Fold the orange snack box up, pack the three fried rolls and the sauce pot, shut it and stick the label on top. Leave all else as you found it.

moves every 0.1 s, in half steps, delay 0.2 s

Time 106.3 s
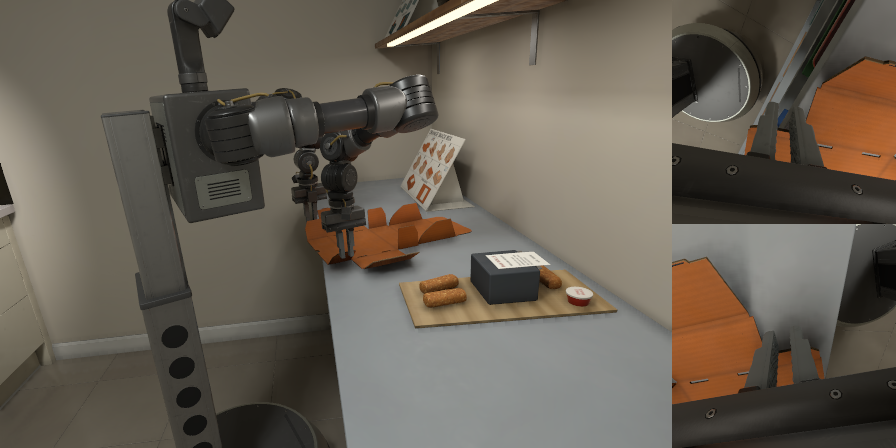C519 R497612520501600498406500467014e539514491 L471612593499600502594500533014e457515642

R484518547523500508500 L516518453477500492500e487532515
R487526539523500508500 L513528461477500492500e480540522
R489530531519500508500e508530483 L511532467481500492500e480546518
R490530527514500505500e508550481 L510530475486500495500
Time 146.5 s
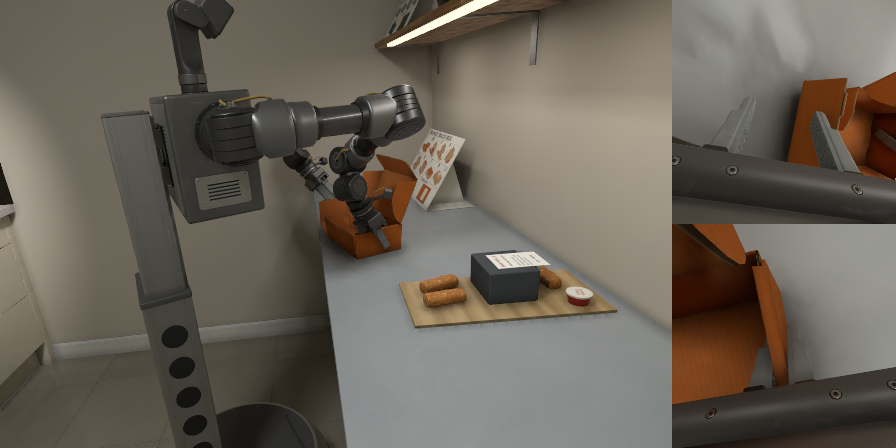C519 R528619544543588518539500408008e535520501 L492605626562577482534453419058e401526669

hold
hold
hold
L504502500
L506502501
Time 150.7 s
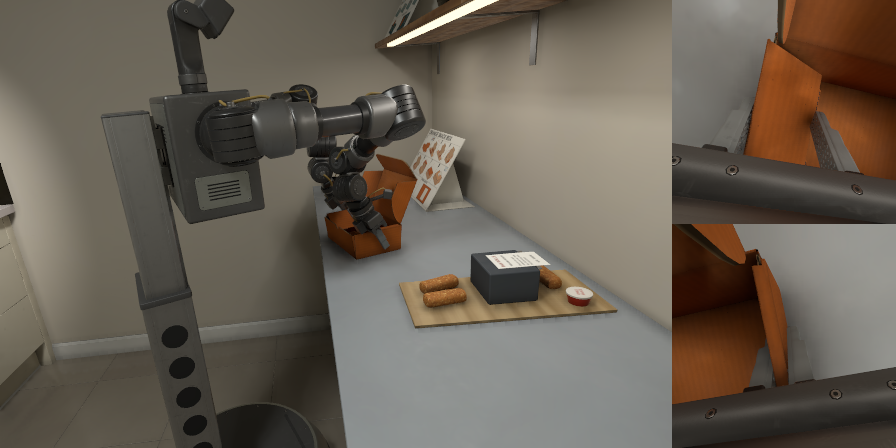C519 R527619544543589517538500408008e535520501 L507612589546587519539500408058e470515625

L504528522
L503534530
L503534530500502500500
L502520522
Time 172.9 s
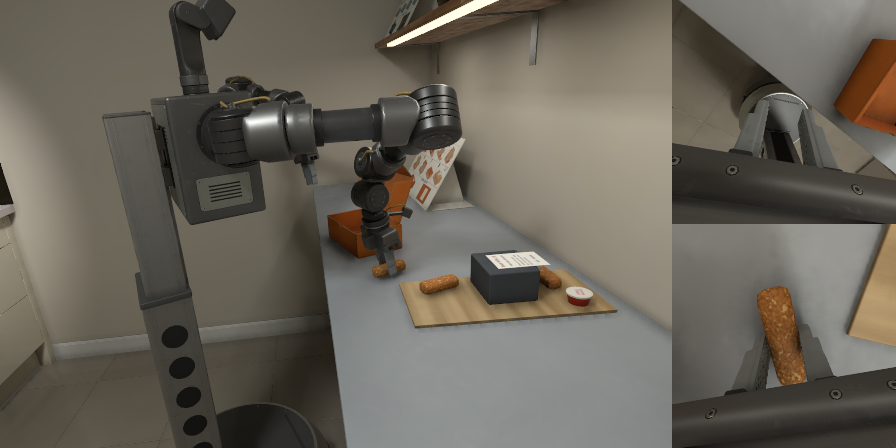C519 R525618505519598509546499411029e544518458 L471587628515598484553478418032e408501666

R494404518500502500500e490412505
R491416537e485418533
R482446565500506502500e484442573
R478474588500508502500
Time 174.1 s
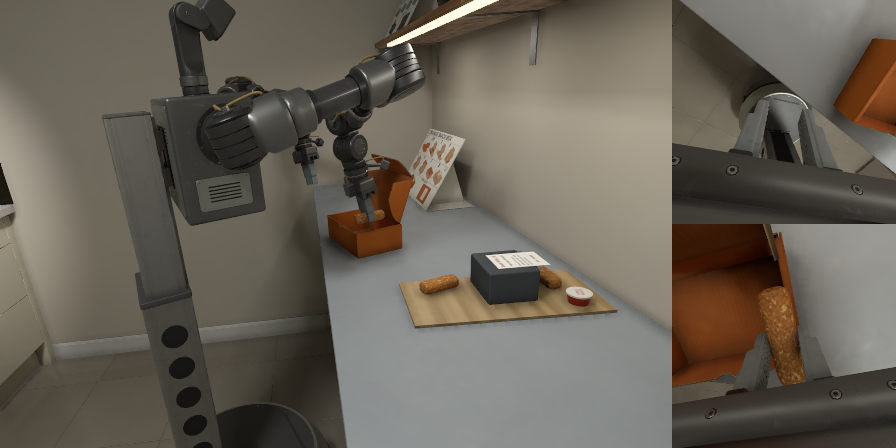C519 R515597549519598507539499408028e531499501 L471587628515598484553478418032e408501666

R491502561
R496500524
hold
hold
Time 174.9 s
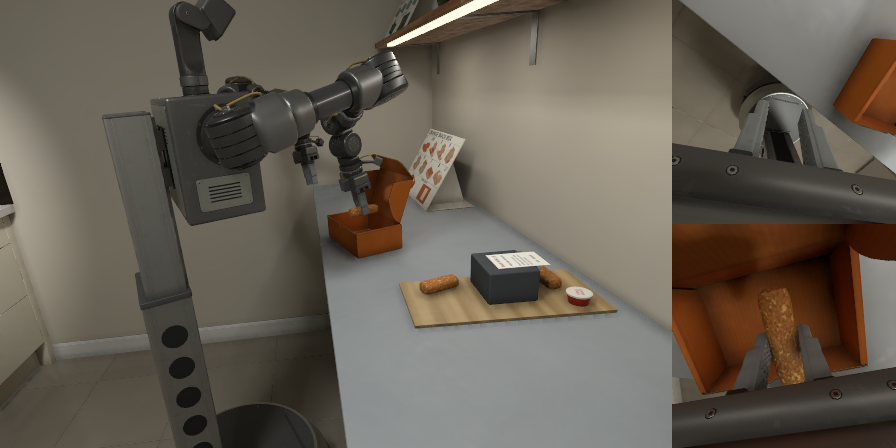C519 R513597563519598507538500408028e526501511 L471587628515597484553478418032e408501666

R519596508
R519592508502500500500e501568514
R512574505
R504554502
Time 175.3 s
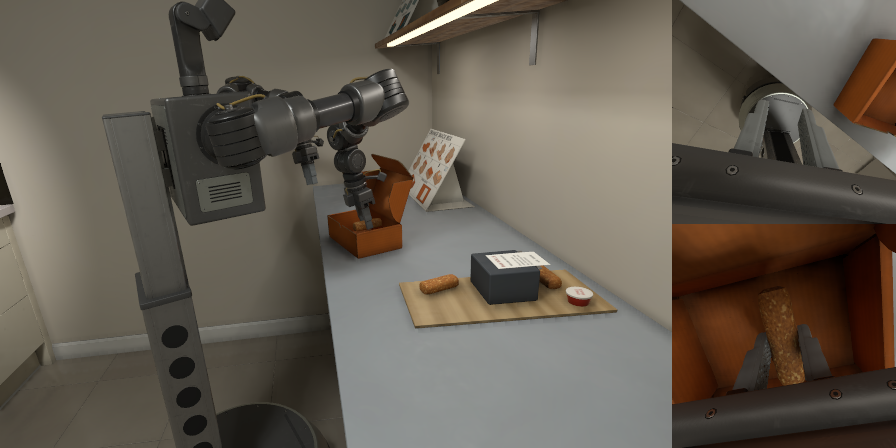C519 R516612564519598507538499408028e527511513 L471587628515598484553478418032e408501666

R500526500
R500510498
hold
hold
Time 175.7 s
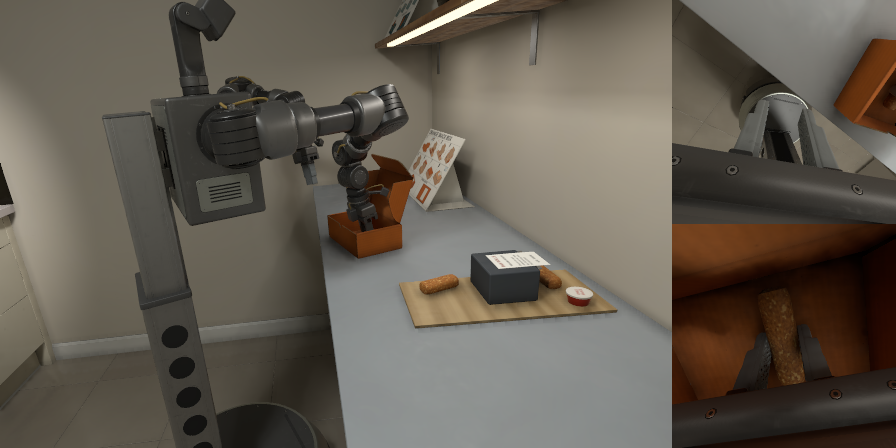C519 R517622565519598508538500408028e527519514 L471587628515597484553478418032e408501666

hold
R500500500500500500507
hold
hold
hold
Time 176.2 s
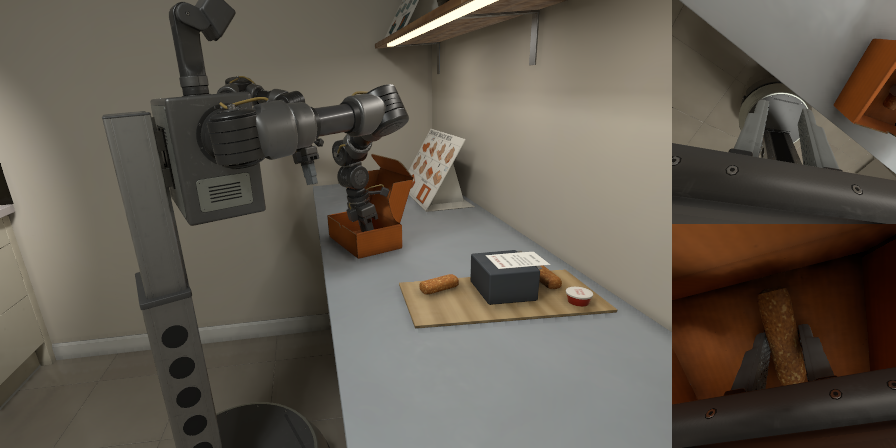C519 R517622565519598508538500408035e527519514 L471587628515597484553478418032e408501666

R498496500
R498476498
R496452498
R490424495
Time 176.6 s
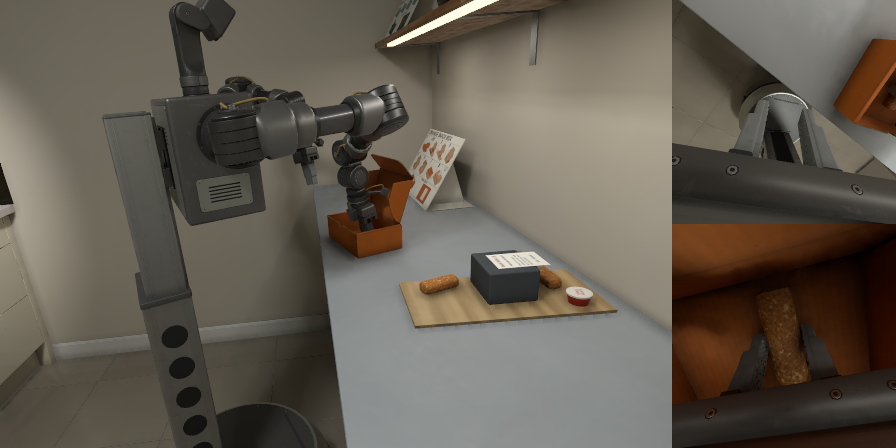C519 R517621565519598508538500408035e527519514 L471587628515597484553478418032e408501666

R483408488
R484406471e502422474
R492420449
R505448422
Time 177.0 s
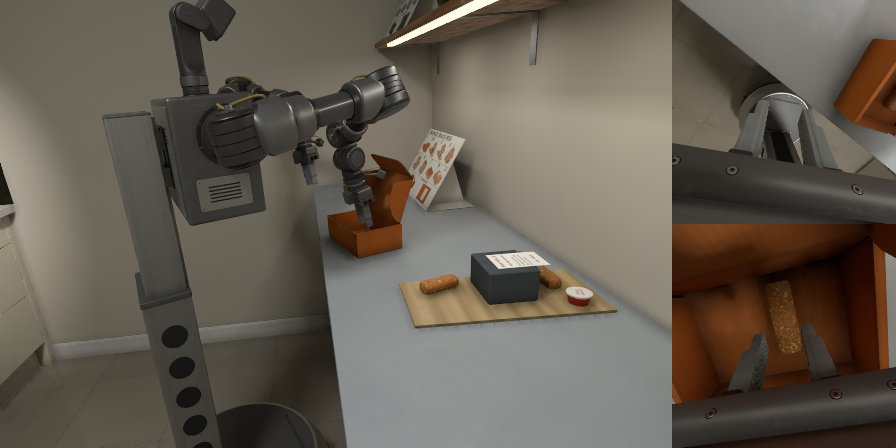C519 R515603562519598508538500408035e527505511 L471587628515597484553478418032e408501666

R516480403
R525496394
R529498394
R533498396e531490402
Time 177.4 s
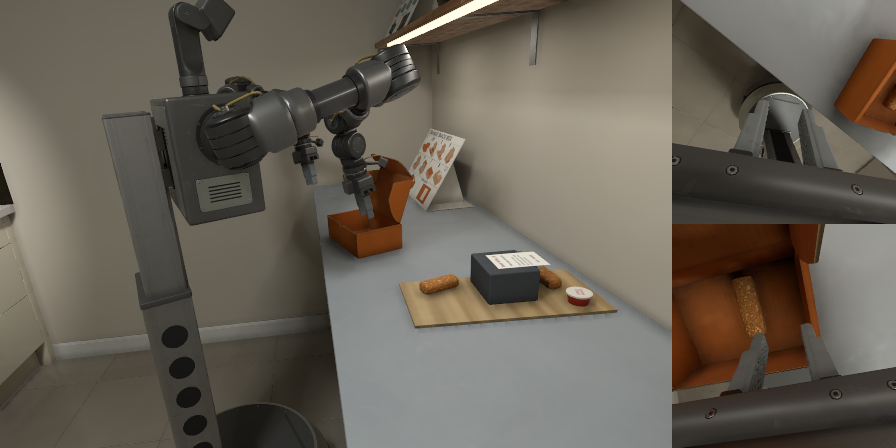C519 R517596544519598509538501408035e534498495 L471587628515597484553478418032e408501666

R541498399
R549498402
R550500404498502500500
R552502406
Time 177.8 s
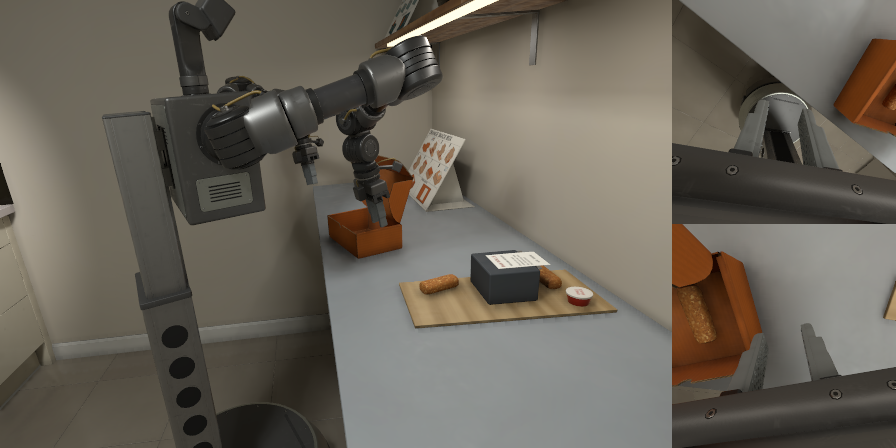C519 R525596523519598509538501408035e540498473 L471587628515597484553478418032e408501666

R554500404e500504382
R552500406500502500500
R552498406
R552500406500502500500
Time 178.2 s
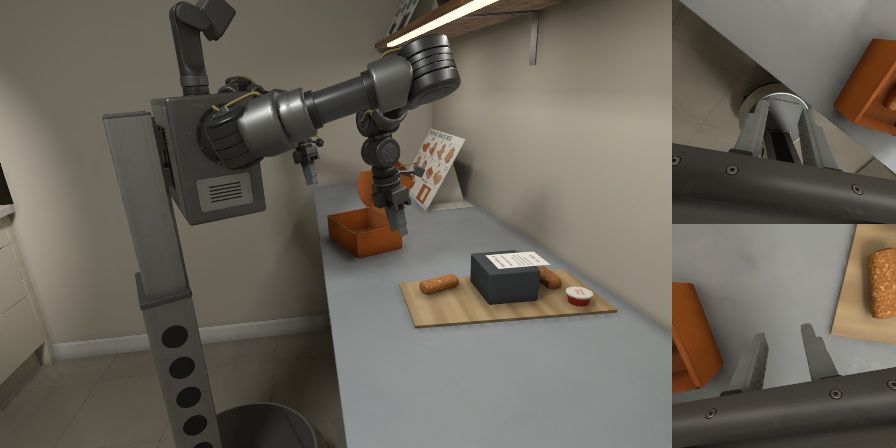C519 R536596504519598508537500407035e540499448 L471587628515597484553478418032e408501666

R552500406
R552500406e465514393
R550500410500502500500
R531500442
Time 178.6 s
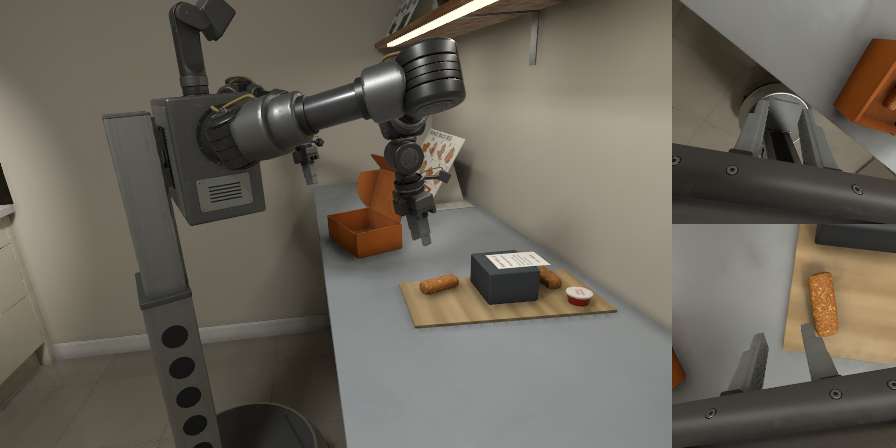C519 R547596484519598508537500407035e535503424 L471587628515597484553478418032e408501666

R512500477
R502498500498500498500
hold
hold
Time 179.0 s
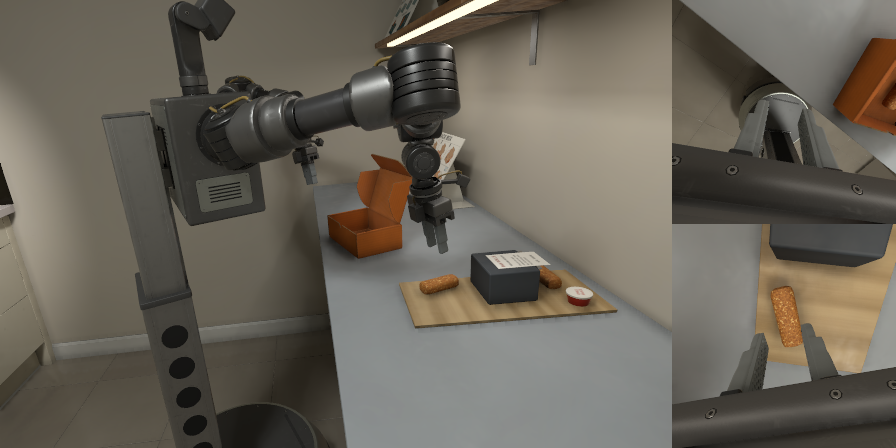C519 R551596477519598508536500407035e531504416 L471587628515598484553478418032e408501666

R496538498500500500510
R495578494e512556505
R497598494500498500500e512572503
R502594498e510564505
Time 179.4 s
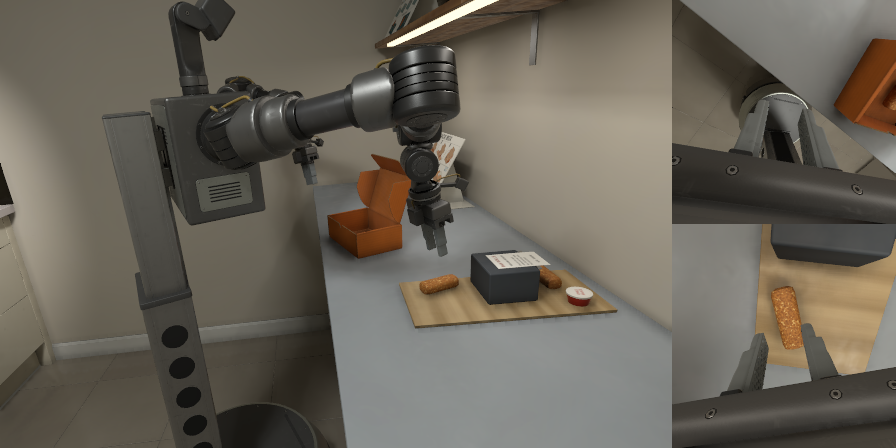C519 R550603477520598507536500407035e533509417 L471587628515597484553478418032e408501666

R506576501e509542511
R506554503e509530513
R504528502
hold
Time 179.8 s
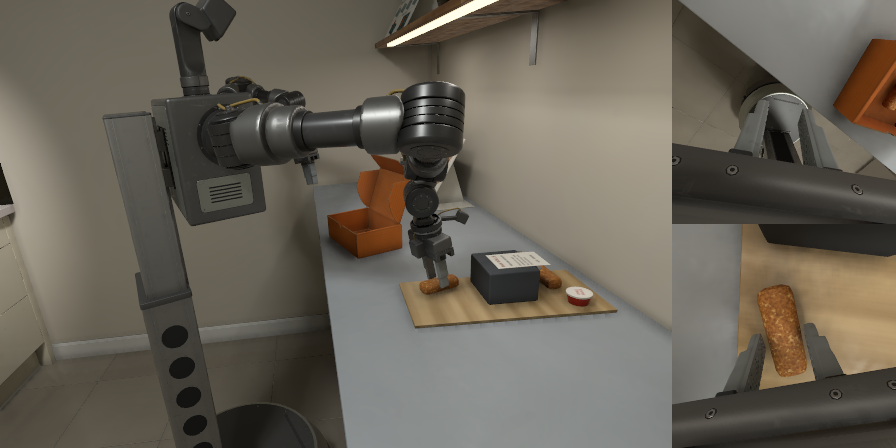C519 R552619476519598507537500407045e535519419 L471587628515597484553478418032e408501666

hold
hold
hold
hold
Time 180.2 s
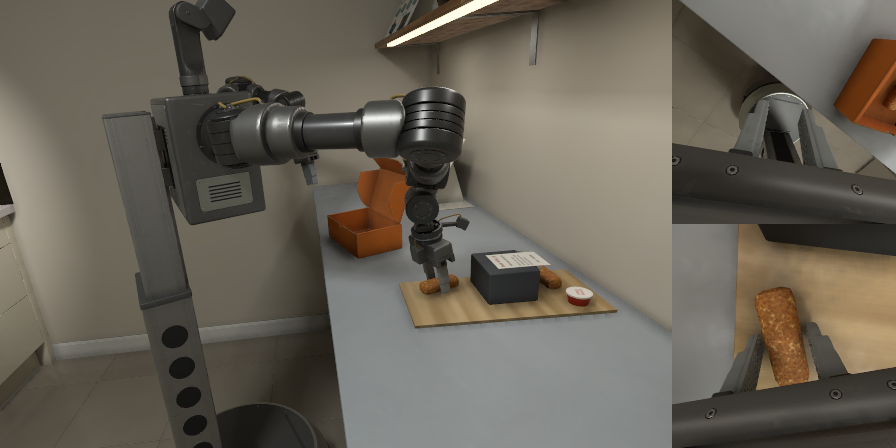C519 R552621476520598508537500407045e535520419 L471587628515597484553478418032e408501666

hold
R500500500500500500497
R500500500500500500496
hold
R500500500500500500497
hold
R500500500500500500497
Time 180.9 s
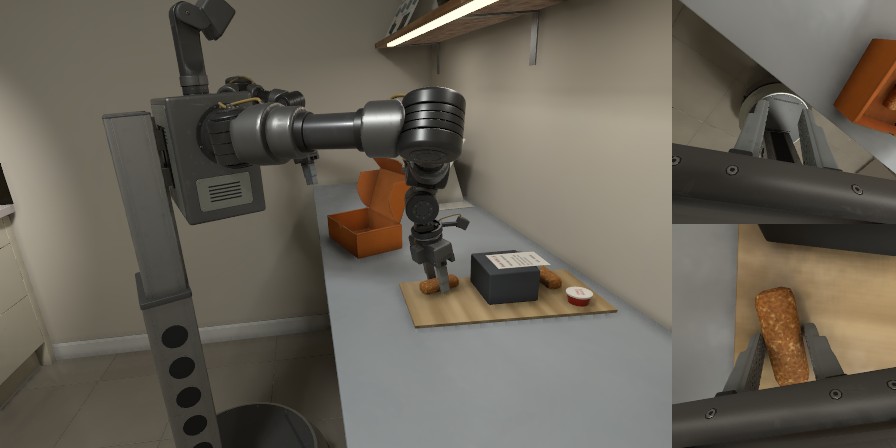C519 R552621477520598508537500407039e535520419 L471587628515597484553478418032e408501666

hold
R498498500500500500497
hold
hold
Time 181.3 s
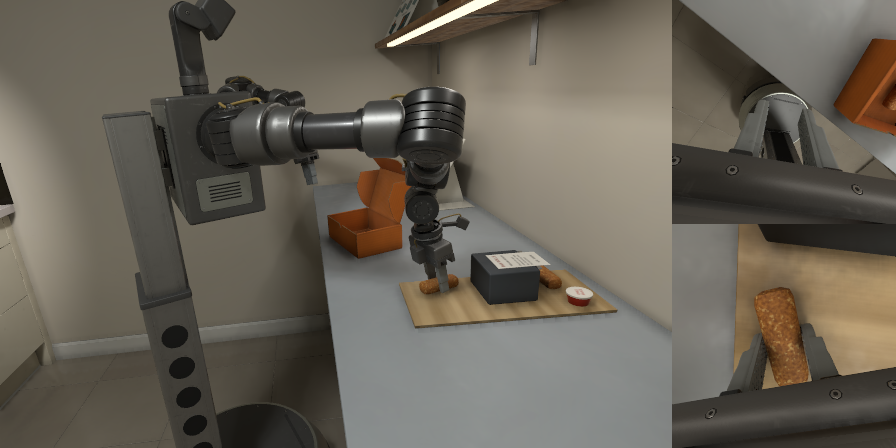C519 R552621477520598508537500407035e535520419 L471587628515597484553478418032e408501666

R500500500
R500500500500500500497
R500500500500500500496
hold
hold
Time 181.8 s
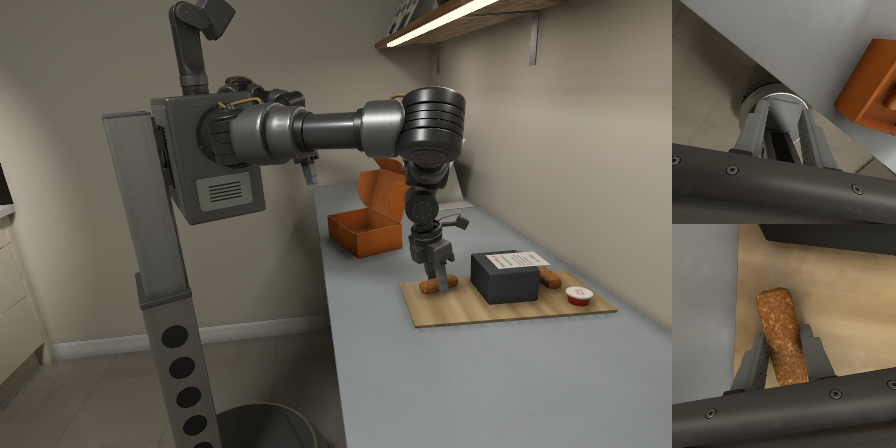C519 R552621477520598508537500407031e535520419 L471587628515597484553478418032e408501666

R500478500
R500454500
R500422502
R497406506
R486408523
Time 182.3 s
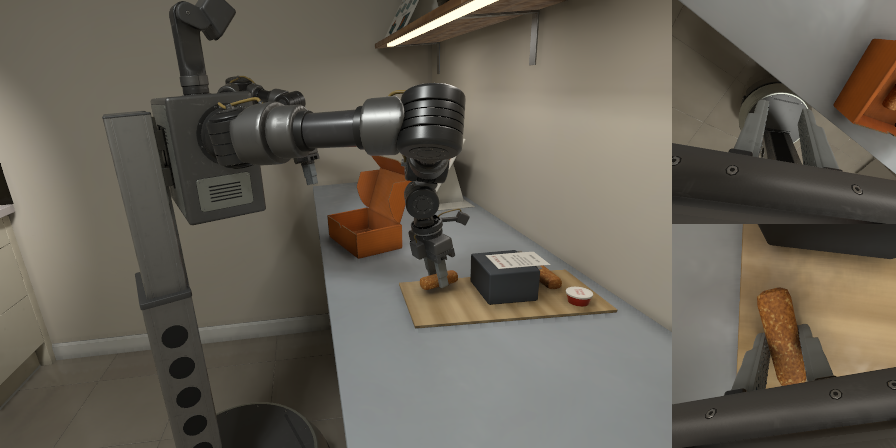C519 R552614476520598508537500407030e534516417 L471587628515598484553478418032e408501666

R472426544e511450541
R460456571e524454570
R450482588
R446496594498498502500
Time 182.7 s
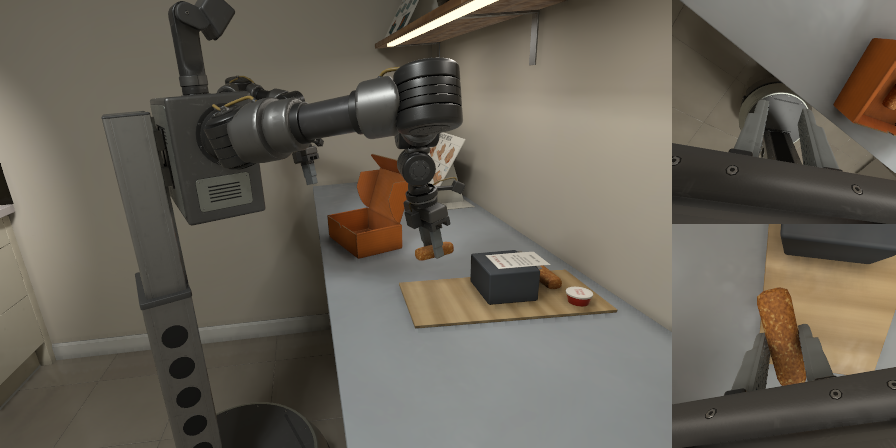C519 R548597483520598508537500407030e536506424 L471587628515598484553478418032e408501666

R446500594
R444500592
R442500591e511486623
R444500594502498500500e501486625
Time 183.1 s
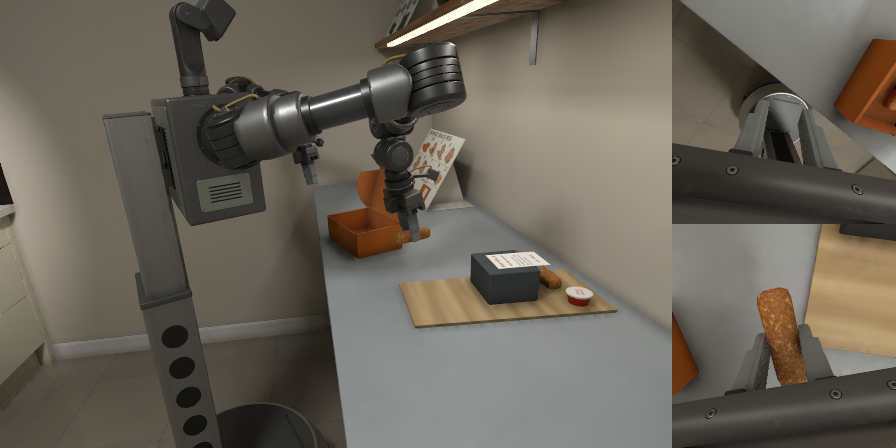C519 R537596502519598507537499407030e541503448 L471587628515598484553478418032e408501666

R446500596e493490624
R446500594e486494619
R448498594
R454500596
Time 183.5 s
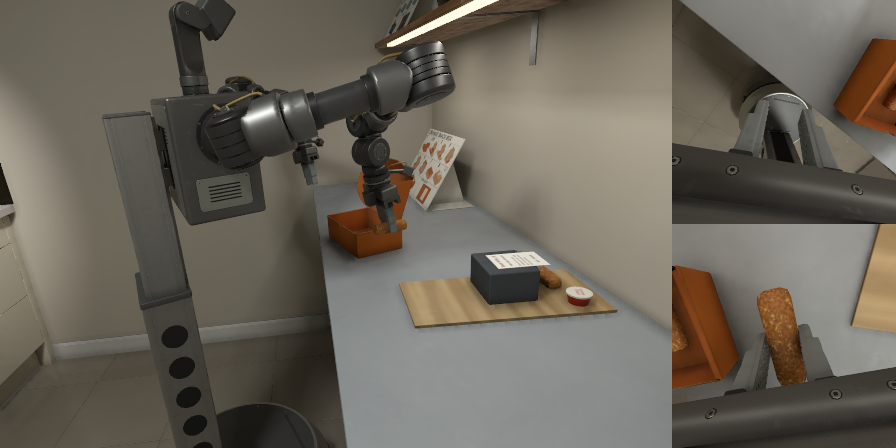C519 R525596521519598508538500408030e540500474 L471587628515598484553478418032e408501666

R461500599
R467502602
R473502604
R475502606e456504589
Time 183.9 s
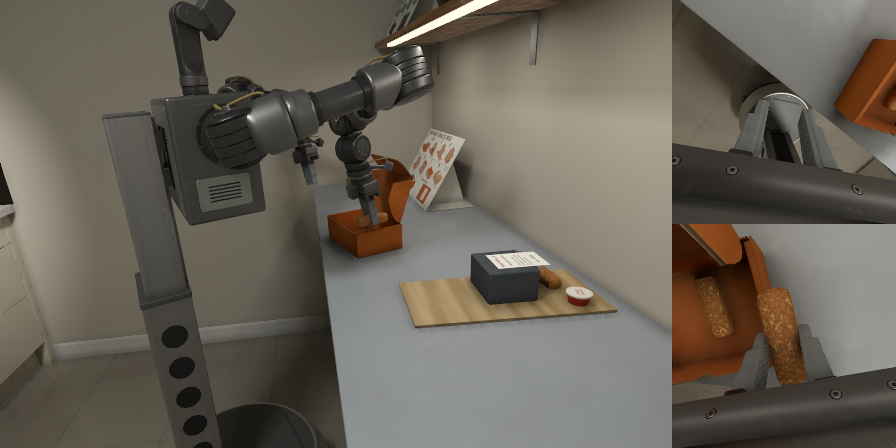C519 R516597542519598508538500407030e534501496 L471587628515598484553478418032e408501666

R475502604
R477502602
R478502596
R487500563
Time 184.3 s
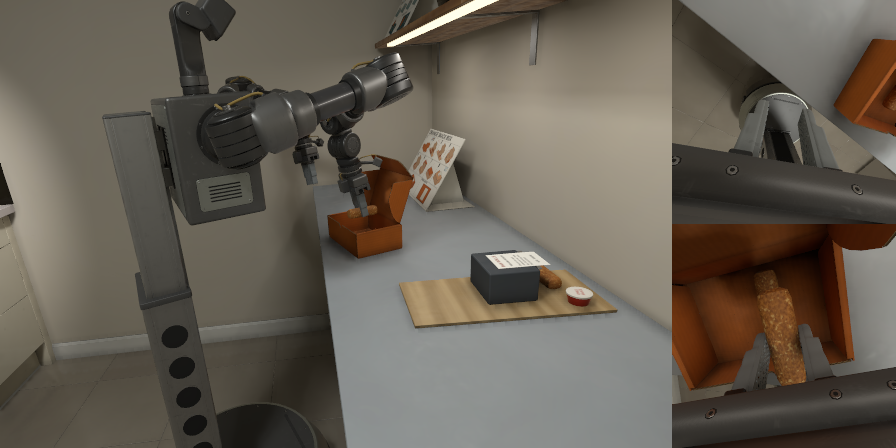C519 R511597563519598507538500408030e525503514 L471587628515598484553478418032e408501666

hold
R500498500
hold
hold
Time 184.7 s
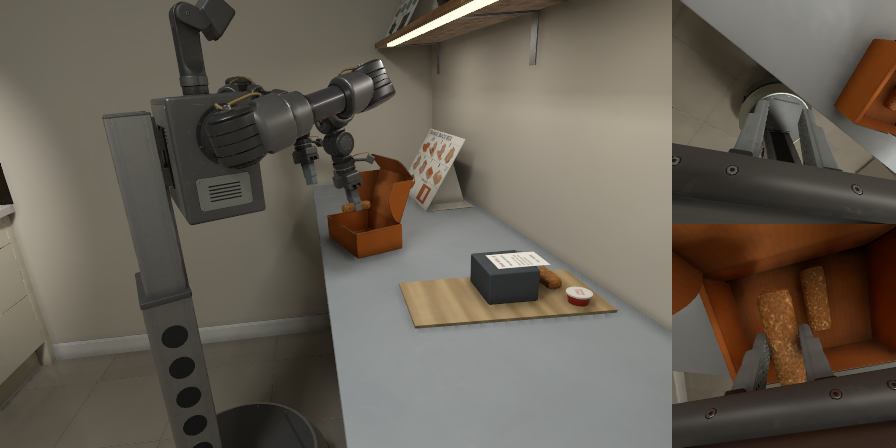C519 R508598575519598508538500408030e520504520 L471587629515597484553478418032e408501666

hold
R510538503500498500500
R518574506
R520594506
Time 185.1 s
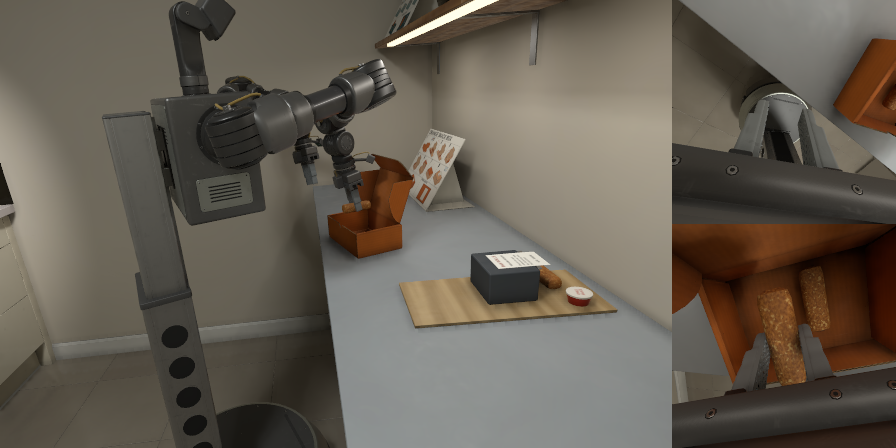C519 R509598574519598508538500408030e521506520 L471587628515597484553478418032e408501666

R518590506
R510574505
R504554502e493532509
R500528500e495514506
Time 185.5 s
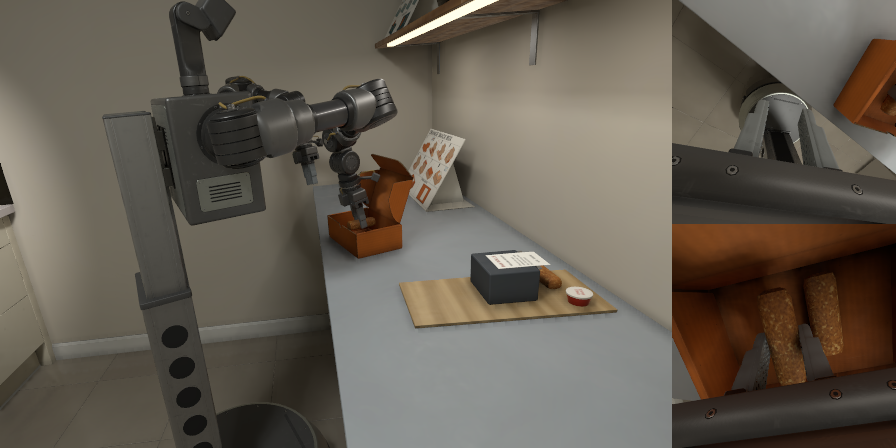C519 R513617576519598508539500408030e521520522 L472587628515598484553478418032e408501666

hold
hold
hold
hold
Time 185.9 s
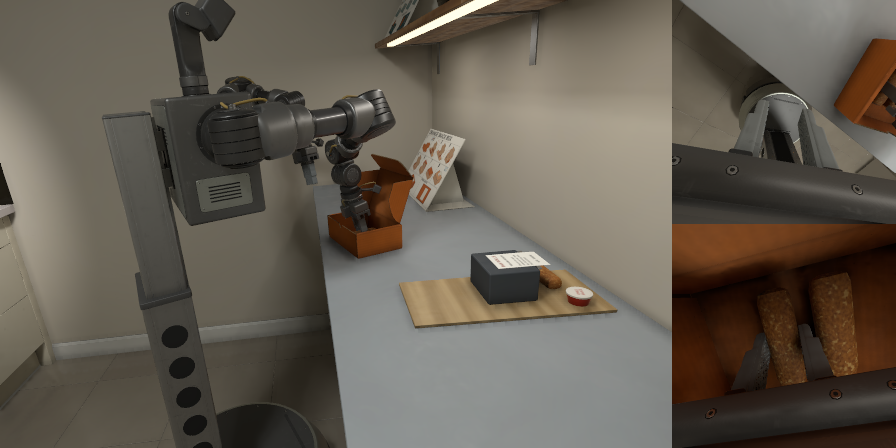C519 R513622576519598508539500408030e520522523 L471587628515597484553478418032e408501666

R500500500500500500507
hold
hold
hold
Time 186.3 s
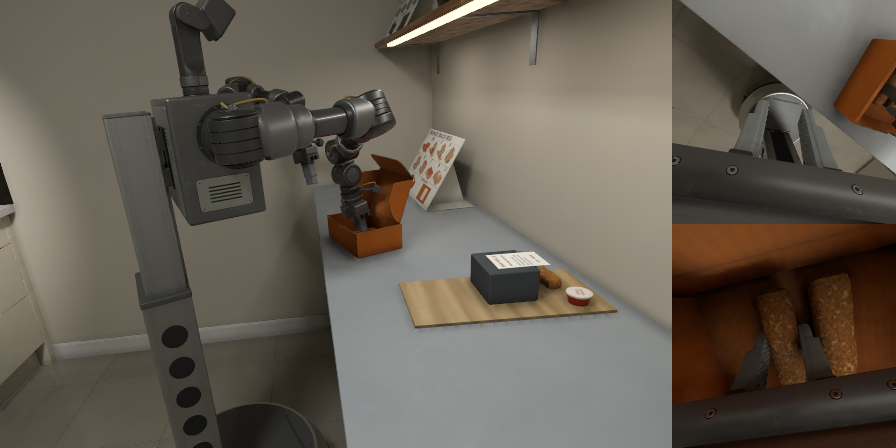C519 R513622576519598508539500408037e520522523 L471587628515597484553478418032e408501666

R500486498
R500466498
R494438497
R483412492
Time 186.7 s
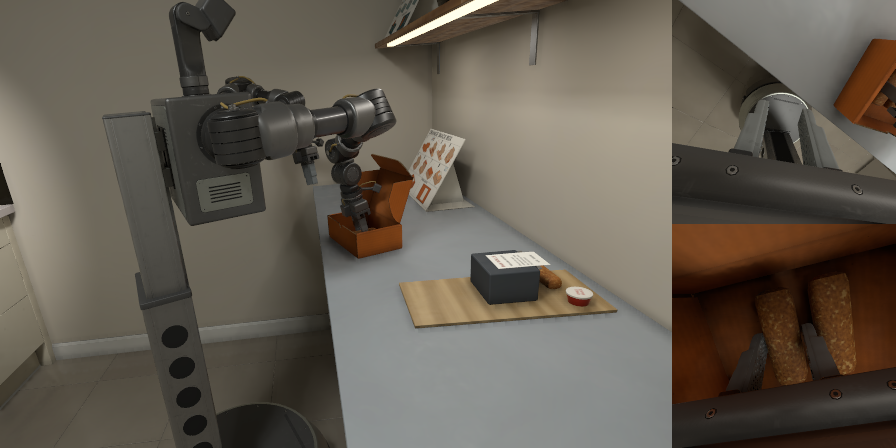C519 R513619576519598508539500408037e521519522 L471587628515597484553478418032e408501666

R482402478
R490408455
R504436428
R518468407
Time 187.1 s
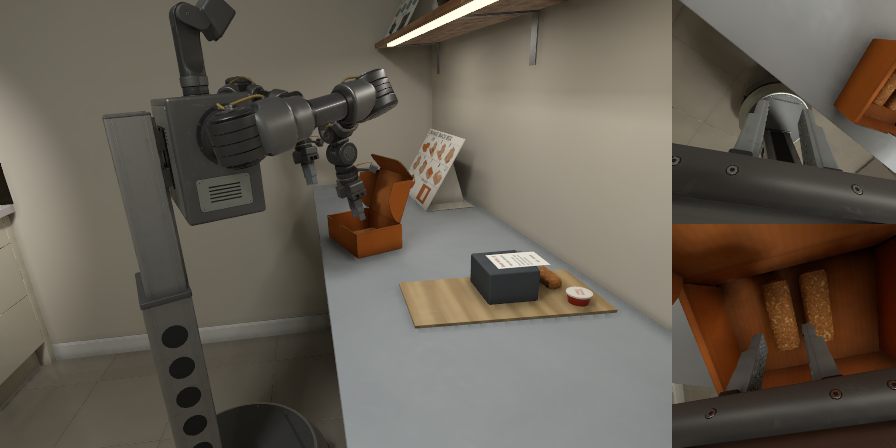C519 R510601571519598508539500408037e523506518 L471587628515597484553478418032e408501666

R527492392e547480418
R532498390
R532498390498504500500
R535498393498508500500
